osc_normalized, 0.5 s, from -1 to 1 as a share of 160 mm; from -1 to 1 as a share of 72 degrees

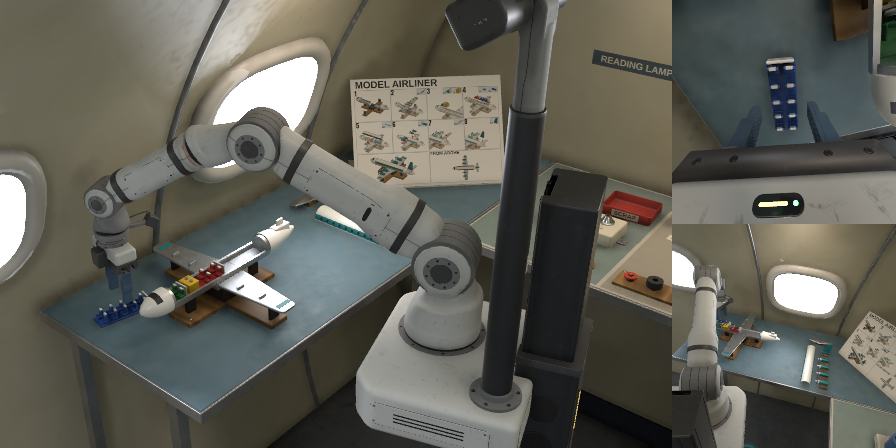R 744 64 61, 0 0 -100, -87 49 0, 56. Base. Camera -248 1312 1080, 32 -81 -49, -93 -37 0

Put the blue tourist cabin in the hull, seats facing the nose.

[-0.002, 0.004, -0.150, 0.000, 0.000, 0.000, -0.01, 0.000, 0.000, 0.000]
